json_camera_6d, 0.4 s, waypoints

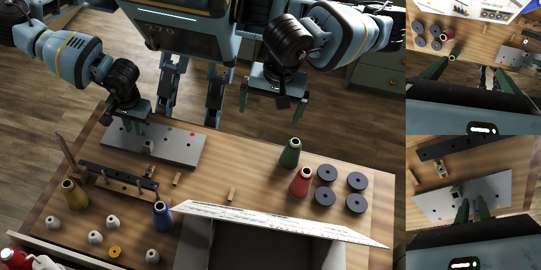R -196 -17 1081, 0 58 81, -95 -25 18, 21. L 148 -50 850, -2 58 82, -96 -24 15, 110. Base. Camera 966, 0 -58 -81
{"right": {"position": [-0.196, -0.017, 1.081], "rotation": [-0.308, 0.772, -0.556, -0.951, -0.250, 0.180], "gripper": 0.021}, "left": {"position": [0.148, -0.050, 0.850], "rotation": [-0.284, 0.779, -0.560, -0.959, -0.243, 0.148], "gripper": 0.110}, "base": [0.000, 0.000, 0.000]}

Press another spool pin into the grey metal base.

{"right": {"position": [-0.264, 0.076, 0.973], "rotation": [-0.308, 0.773, -0.555, -0.951, -0.250, 0.179], "gripper": 0.028}, "left": {"position": [0.148, -0.050, 0.850], "rotation": [-0.284, 0.779, -0.559, -0.959, -0.243, 0.148], "gripper": 0.110}, "base": [0.000, 0.000, 0.000]}
